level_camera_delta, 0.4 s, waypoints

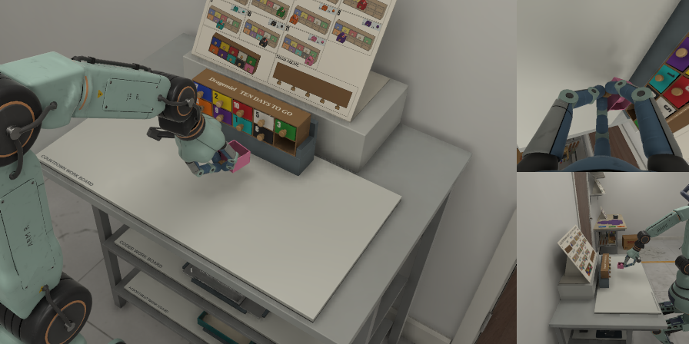R -53 846 885, 30 90 31, 64 -43 64, 5, tips 0 -5 145, 12 6 146, -12 5 146. Base. Camera 1732, 2 70 72, 100 -3 0

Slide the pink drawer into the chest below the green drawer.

R582498501500480498495t500505497i489497495m511497494 B500500500
